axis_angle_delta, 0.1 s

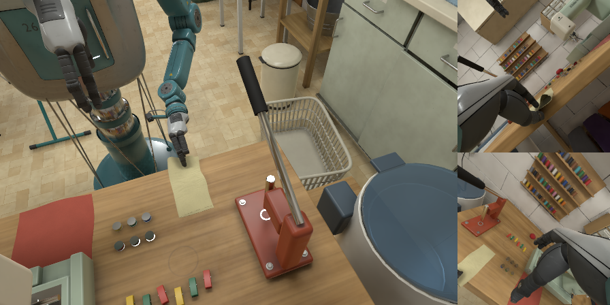R 458 89 344, 0 0 -100, 100 0 0, 96, tips 15 -12 123, 21 106 124, 4 106 125. L 414 205 5, 71 -3 -71, -71 3 -71, 4, tips 15 -33 125, 16 -60 126, 6 -44 75. Camera 919 192 646, -60 17 -78, 33 94 -4

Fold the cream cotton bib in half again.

left position: 0.0 0.0 0.3; gripper: 0.0; thumb: 0.0 -0.6 0.0; index: 0.1 0.6 0.0; middle: 0.0 0.0 0.0
